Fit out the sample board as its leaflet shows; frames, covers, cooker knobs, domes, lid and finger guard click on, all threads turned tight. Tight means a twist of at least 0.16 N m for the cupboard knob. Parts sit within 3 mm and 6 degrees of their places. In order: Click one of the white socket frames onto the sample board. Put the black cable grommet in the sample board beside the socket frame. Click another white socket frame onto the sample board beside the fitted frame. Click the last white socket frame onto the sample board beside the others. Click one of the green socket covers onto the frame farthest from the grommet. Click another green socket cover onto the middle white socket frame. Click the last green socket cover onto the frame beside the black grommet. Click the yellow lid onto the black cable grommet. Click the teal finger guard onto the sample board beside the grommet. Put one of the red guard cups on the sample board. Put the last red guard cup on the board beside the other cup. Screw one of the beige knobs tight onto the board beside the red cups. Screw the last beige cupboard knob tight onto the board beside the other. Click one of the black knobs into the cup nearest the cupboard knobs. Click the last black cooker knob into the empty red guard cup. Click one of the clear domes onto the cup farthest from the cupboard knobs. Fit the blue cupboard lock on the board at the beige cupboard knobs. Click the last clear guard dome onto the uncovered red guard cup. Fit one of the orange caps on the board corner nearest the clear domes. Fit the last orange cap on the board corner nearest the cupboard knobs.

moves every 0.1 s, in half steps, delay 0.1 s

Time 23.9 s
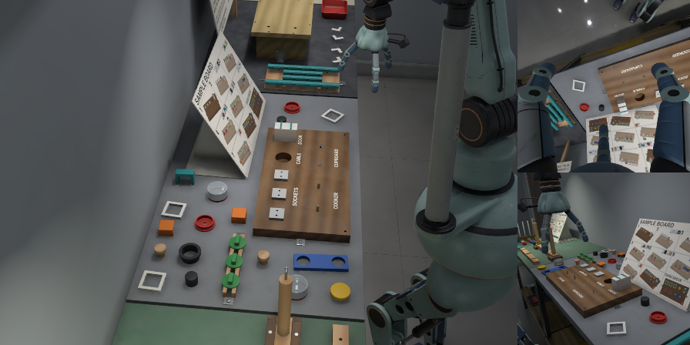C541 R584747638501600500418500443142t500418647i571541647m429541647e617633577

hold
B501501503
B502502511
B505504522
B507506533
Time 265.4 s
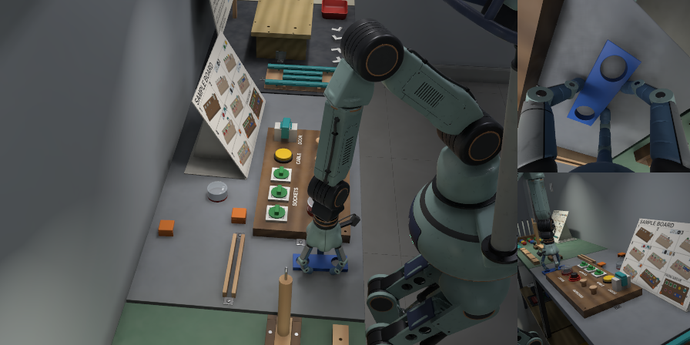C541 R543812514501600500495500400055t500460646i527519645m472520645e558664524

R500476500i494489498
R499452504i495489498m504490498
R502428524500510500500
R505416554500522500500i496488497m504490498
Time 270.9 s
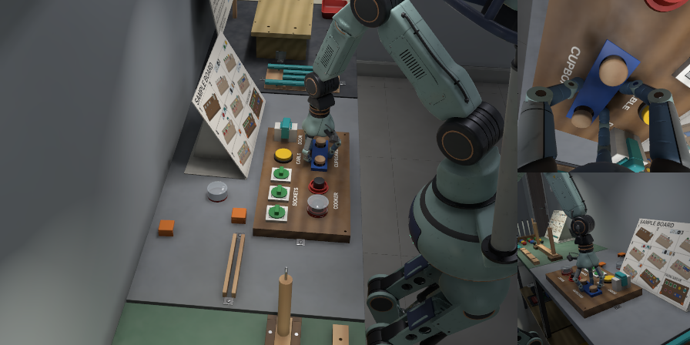C541 R548804618501600500401501511056t500459647i527519646m471518646e572665584

Rt500495500i505501500m496502500
Rt500494500i512504500m491504500
Ri511505501
Rt500501500i507503501
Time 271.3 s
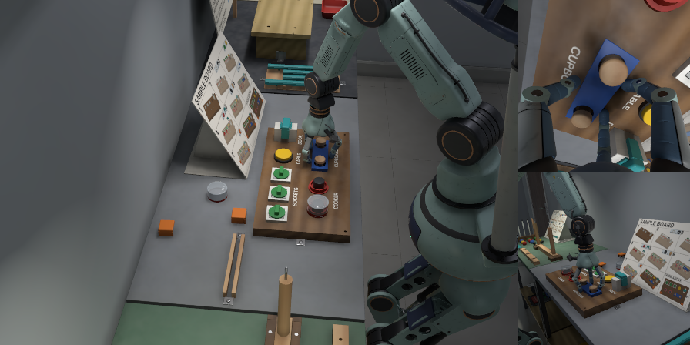C541 R548804618501600500401501511069t500452647i534521646m465521646e572665584

Rm497501501
R500494500i502500500
R500484500
R500478500
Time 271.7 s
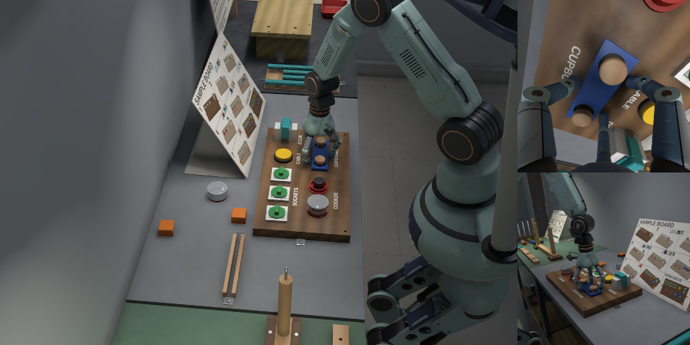C541 R548804618501600500401501511074t500454647i538522647m461523647e572665584

R500478500
R500486500
hold
hold
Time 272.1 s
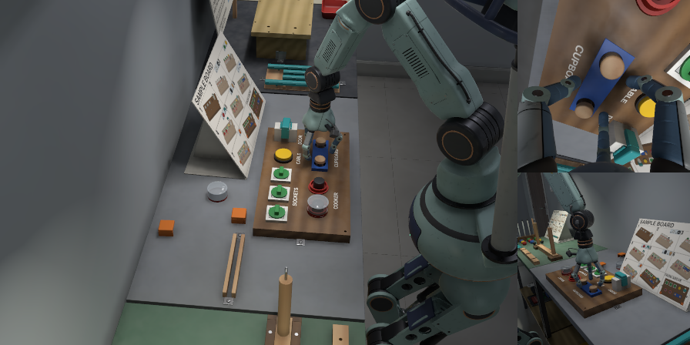C541 R548800618501600500401501511075t500454647i539522647m461523647e574662582

R491480496500498500500t500498500i502501500m498501500
R478462486500494500500i502502500
R447460465500488500500
R412470444500484500500i501501500m499501500
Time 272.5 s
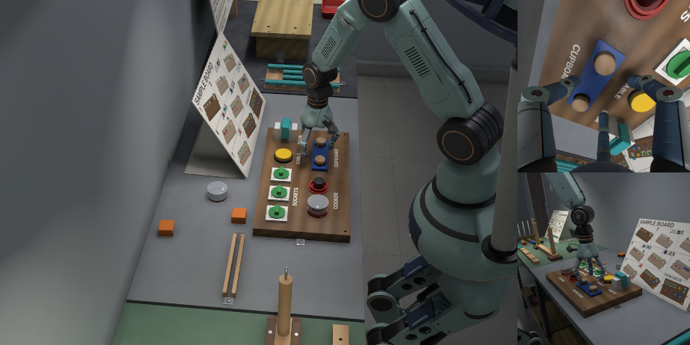C541 R545795615500600500400500508078t500453647i541523646m459523647e574660580

R393480432500480500500
R389490428497476500500
R387494430497474500500
R383496432499474502500
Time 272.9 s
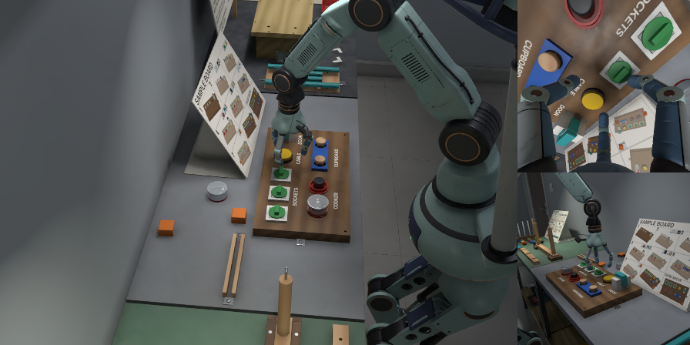C541 R522791601501600500400501492079t500452647i541524646m459524647e568660571

R383496436499474502500
R381496442499474502500
R376496452499474502500
R377500464499476502500
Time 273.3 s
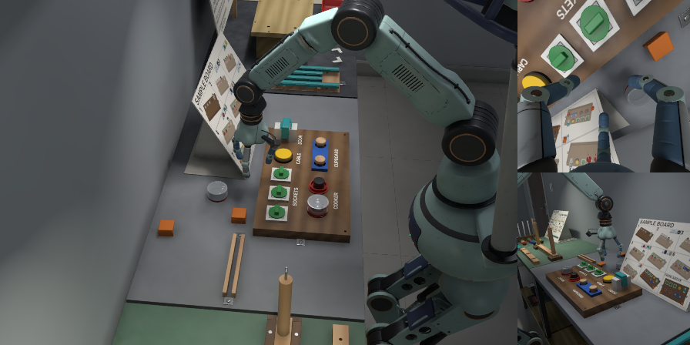C541 R499790589501600500403501475079t500452647i541524646m459524647e557668564

R391520475500482503500
R415538486500486503500
R454544495
R486540499
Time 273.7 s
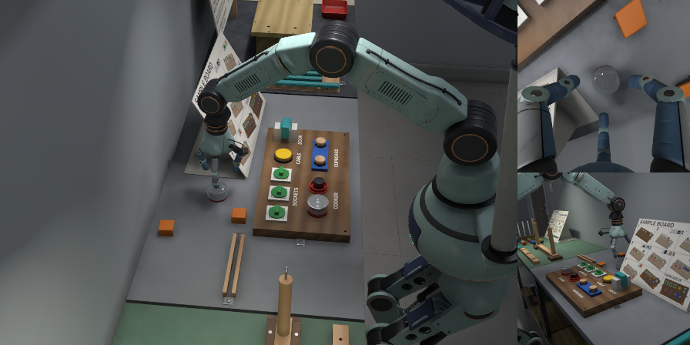C541 R475795583501600500408501460079t500452647i541524646m459524647e545684562

R499526502
R502512501
R502506501500500500500
hold
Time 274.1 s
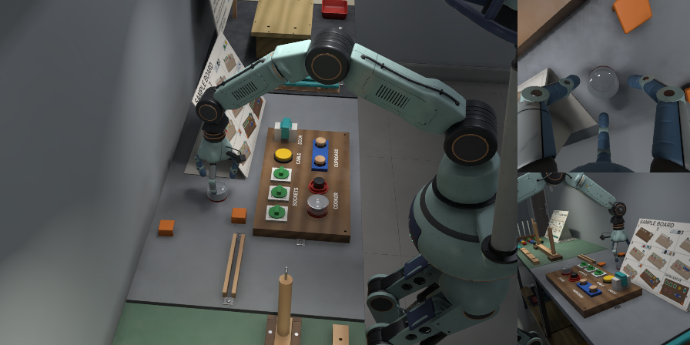C541 R474800583501600500408501460079t500452647i541524646m459524647e543689562

hold
hold
R499524502t500505500i496497500m504497500
R500546503
R502546501t500505500i496497500m504497500
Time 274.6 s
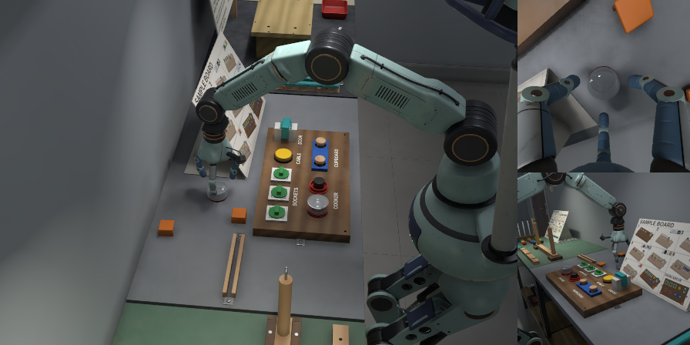C541 R474802583501600500408501460078t500453647i541524646m459524647e543690562

R500532500t500506500i496498500m505498500
R500516500t500506500i496498500m505498500
R500506500t500506500i496498500m505497500
Rt500506500i496498500m505497500
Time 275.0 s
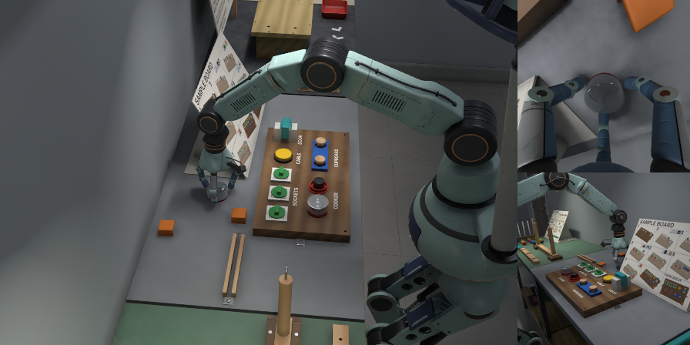C541 R474809583501600500408501460064t500461647i536520647m465520647e541695563

Rt500506500i496498500m505497500
Rt500506500i496498500m505497500
Rt500502500i499500500m501499500
Rt500510497i488493497m512493496
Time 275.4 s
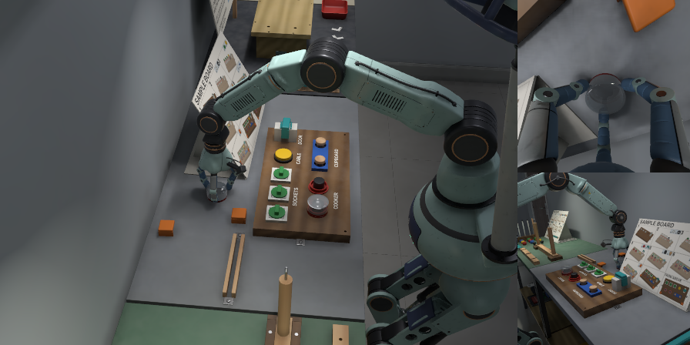C541 R474809583501600500408501460055t500467648i532519647m469518647e541695563

Rt500519493i477486491m523486490
Rt500525489i469482485m531482484
Ri470482485
R500496500
R500478500
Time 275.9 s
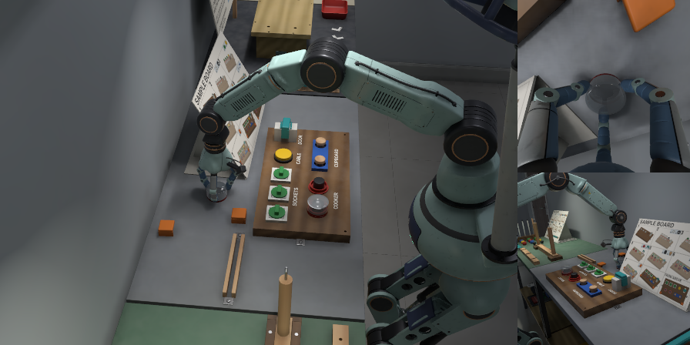C541 R474809583501600500408501460051t500469646i531519646m471517646e541695563

R506458499
R531438498500504500500
R561432499500512500500
R594444498500518500500
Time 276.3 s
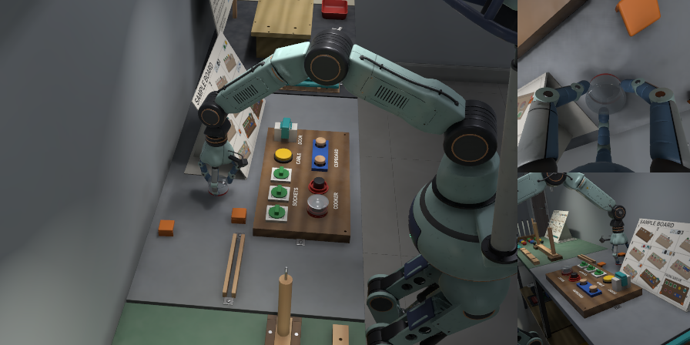C541 R477801583500600500408501461051t500469646i531519646m471517646e544687562

R616466500500522500500
R626480500500526497500
R627486498500528497500
R627488498500530497500
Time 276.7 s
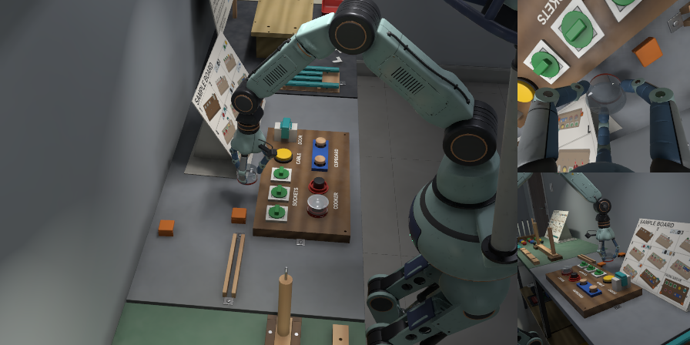C541 R500792583500600500403500477051t500469646i530519646m471517646e557667561

R628488499498530499500
R626492500498528499500
R624496498500526497500
R611506499500520497500i471480485m530484485
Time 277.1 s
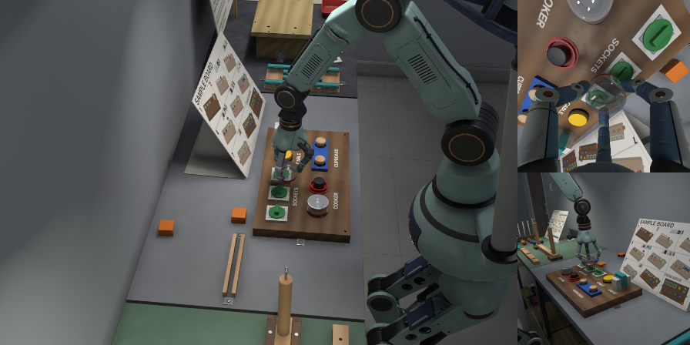C541 R524790583499600500400499496051t500469646i530519646m471517646e570654561

R591518499500516497500
R556530499
R523532500501504498500
R504522501
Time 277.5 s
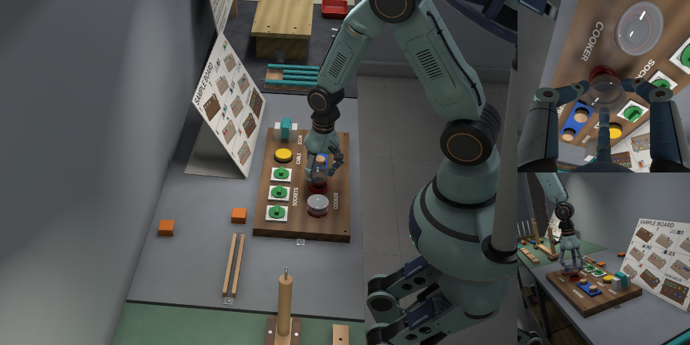C541 R547793582500600500401500510051t500469646i531518646m472518646e576651562

R500512500
R500506500
hold
hold
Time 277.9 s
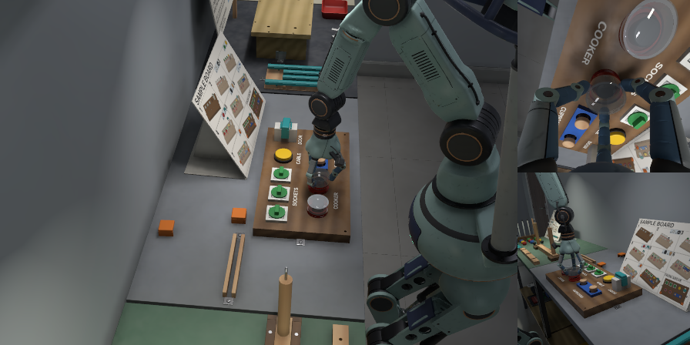C541 R548797582500600500401500511051t500469646i531518646m472518646e573653563

hold
R500502500t500525489i468480483m532481483
R500506500498500499500t500526488i467480482m532481482
R500510500
R500512500i467479482
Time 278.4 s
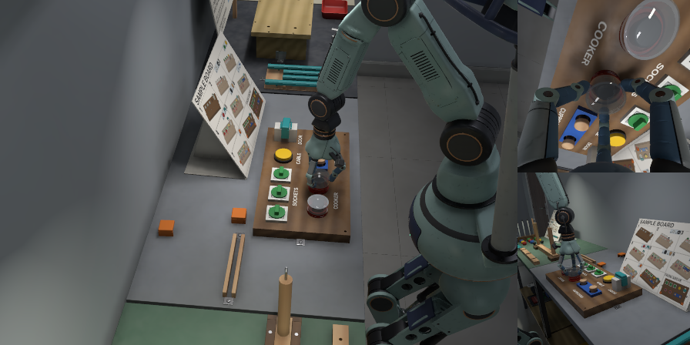C541 R548797582501600500401501511051t500469646i531518646m472517646e573654563

R500512500
R500512500
R500512500
R500510500
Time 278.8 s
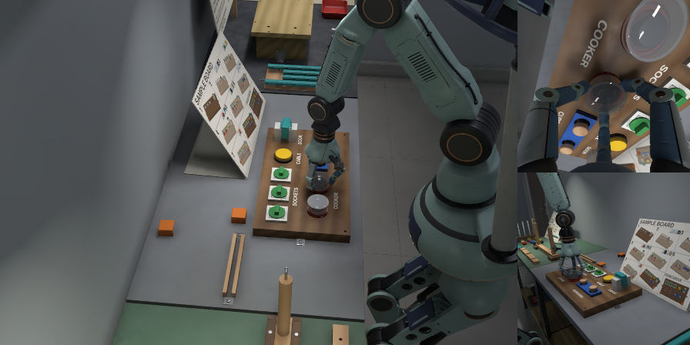C541 R548800582501600500401501511051t500469646i531518646m472517646e571655565

R500512500
R500516500
R500520500
R500524500i467481484m532481483
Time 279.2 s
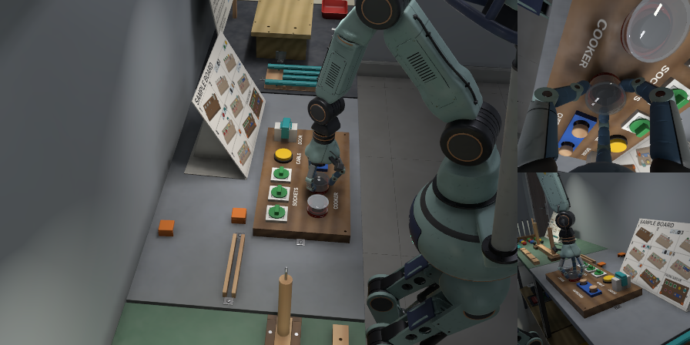C541 R548801582501600500401501511050t500469646i531518646m472517645e570656565

R500500500
hold
hold
hold
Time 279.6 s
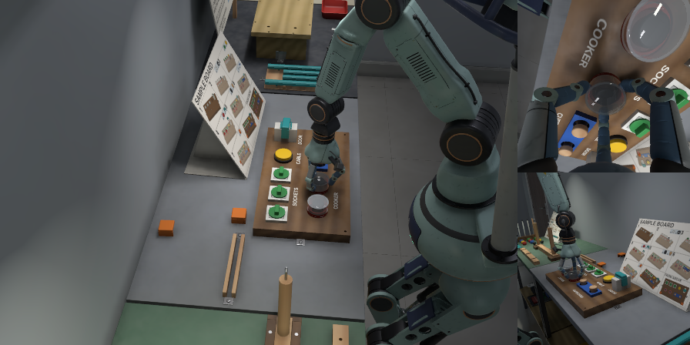C541 R548801582501600499401501511050t500469646i531518646m472517646e570656565

hold
hold
R501500498
R501498498
R500498500
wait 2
Rt500514496i482489494m518490494
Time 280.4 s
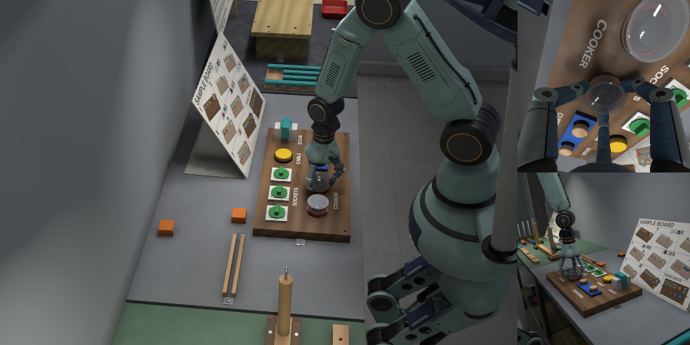C541 R548801582501600499401501511050t500469646i531518646m471517646e570656565

R500498500500502500500t500499500i499500500m501500500
Rt500498500i502501500m498501500
R502496501t500496500i503502500m497502500
R502480501t500493500i505503500m494503500
R500464500500498500500t500493500i505503500
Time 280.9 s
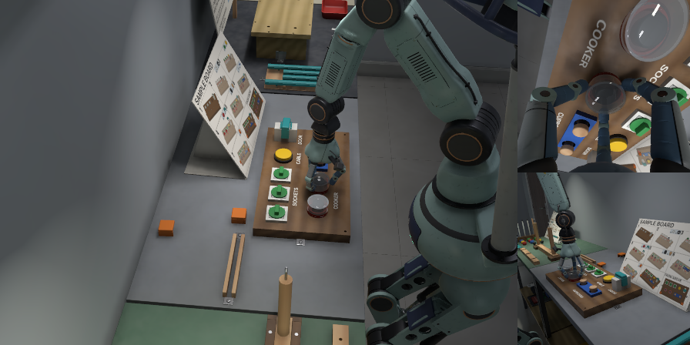C541 R548800582501600499401501512057t500465646i533520646m469518646e571656565

R501460498i502501500
R501466498
R500480500
hold
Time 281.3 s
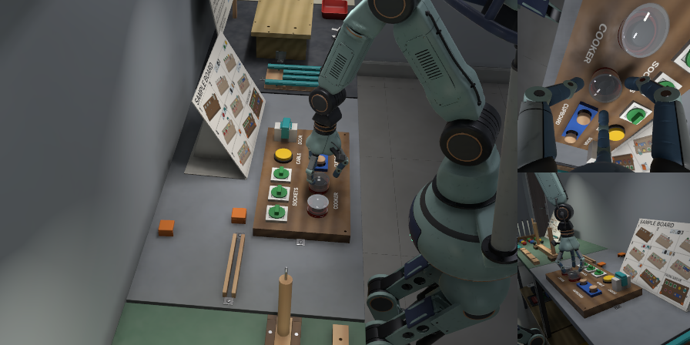C541 R548792582501600500401501511067t500459646i537522646m464520646e576651562

hold
hold
B496498500
B485493500
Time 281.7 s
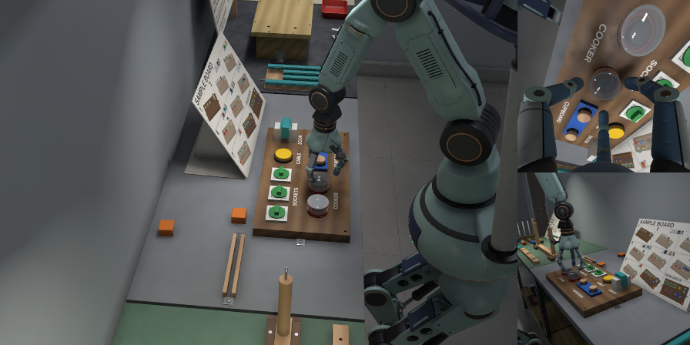C541 R548792582501600500401501511067t500459646i536522646m464521646e577650561

B471487501
B461483501
B461483501
B470487500
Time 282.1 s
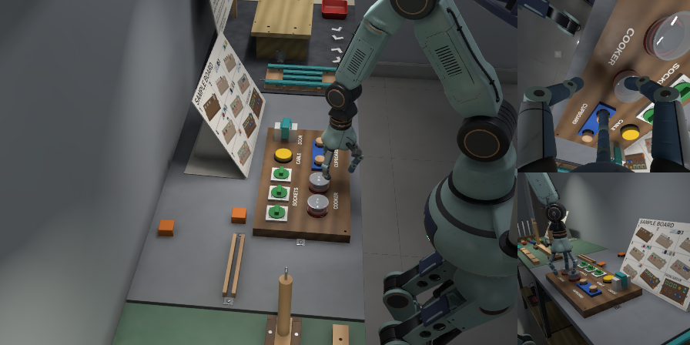C541 R559792586501600499401501511067t500459646i536522646m464521646e588650565

B486494500
hold
hold
hold
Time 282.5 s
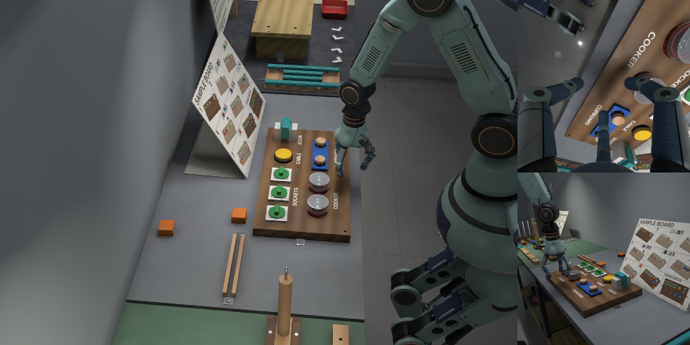C541 R567792588501600499401501511067t500459646i536522646m464521646e597650567

hold
hold
hold
hold
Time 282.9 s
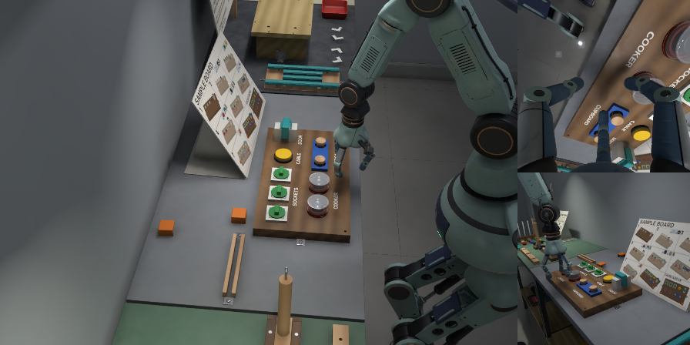C541 R567792588501600499401501511067t500459646i536522646m464521646e596650567

B501497500
B503492500
B506485500
B508479500
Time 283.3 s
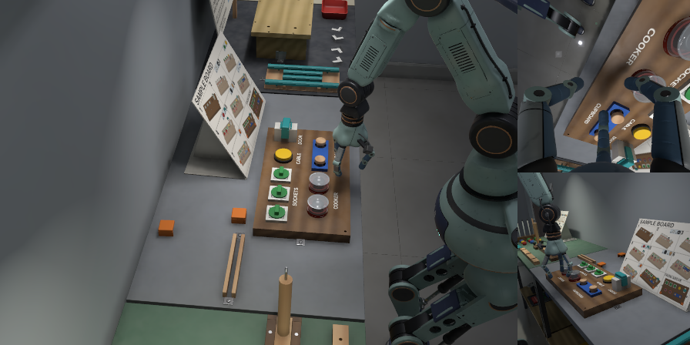C541 R567792590501600500401501511067t500459646i536522646m464521646e596650568

B509474500
B510471500
B512468501
B513465501
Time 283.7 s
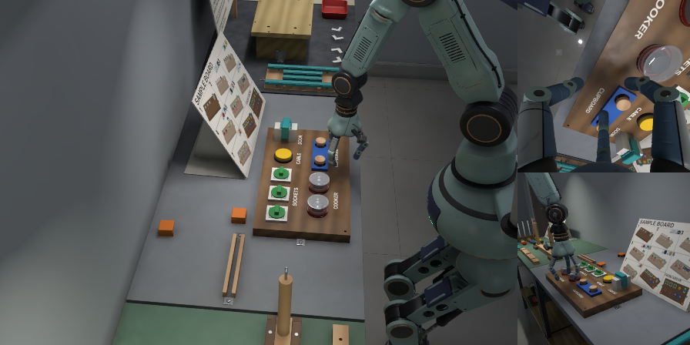C541 R564792602501600500401501511067t500459646i536522646m464521646e593650579

B513465500
B512466500
B512468500
B511471500
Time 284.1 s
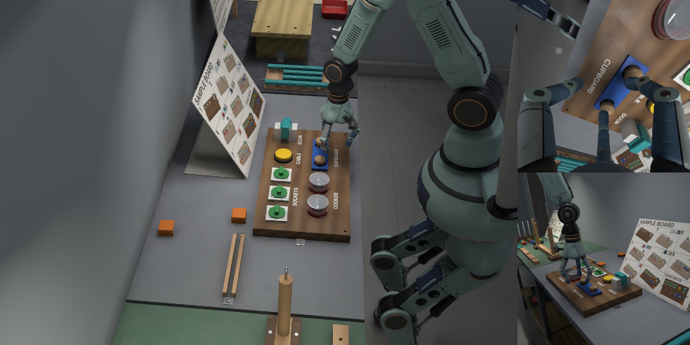C541 R560792618501600499401501511067t500459646i536522646m464521646e590650595

B509475500
B507480501
B505486501
B503493500
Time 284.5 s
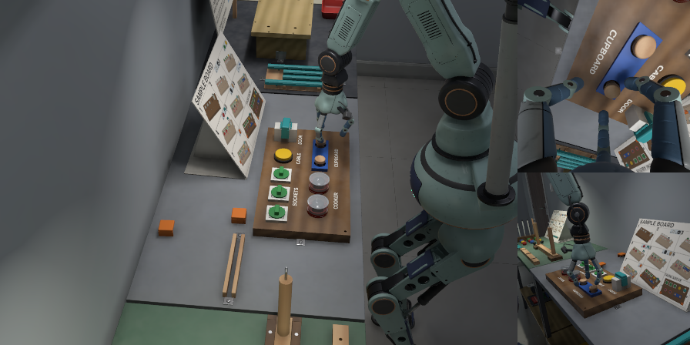C541 R557792629501600499401501511067t500459646i536522646m464521646e587650607

hold
hold
hold
hold
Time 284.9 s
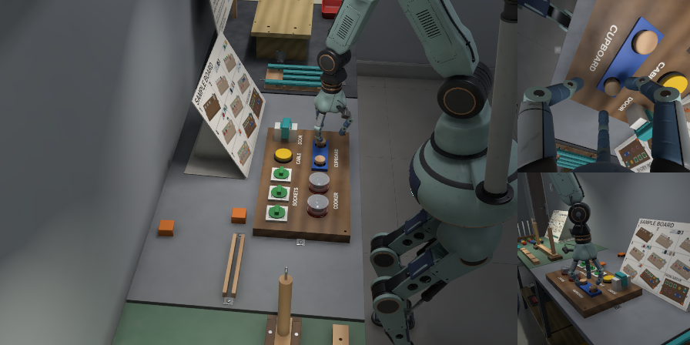C541 R557792629501600500401501511067t500459646i536522646m464521646e586650609

hold
R492482491500490500500t500498500i501500500m499501500
R481464478500474500500
R455468453500448500500
